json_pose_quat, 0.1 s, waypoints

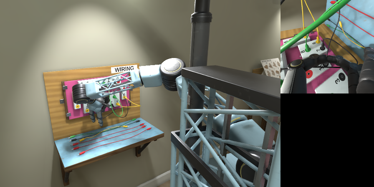R -296 831 923, 50 68 -53, -52 -25 -81, 0, tips 0 -12 156, 30 115 165, 0 7 158, -30 115 164. Base. Camera -418 -307 1342, 28 91 -29, 95 -30 -1
{"arm": {"position": [-0.296, 0.831, 0.923], "rotation": [0.476, -0.787, 0.384, -0.084], "gripper": 0.000, "thumb": [0.000, -0.012, 0.156], "index": [0.030, 0.115, 0.165], "middle": [0.000, 0.007, 0.158], "ring": [-0.030, 0.115, 0.164]}, "base": [0.000, 0.000, 0.000]}

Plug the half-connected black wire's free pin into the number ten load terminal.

{"arm": {"position": [-0.296, 0.841, 0.929], "rotation": [0.476, -0.784, 0.387, -0.091], "thumb": [0.000, -0.007, 0.155], "index": [0.030, 0.113, 0.166], "middle": [0.000, -0.003, 0.155], "ring": [-0.030, 0.113, 0.166]}, "base": [0.000, 0.000, -0.001]}
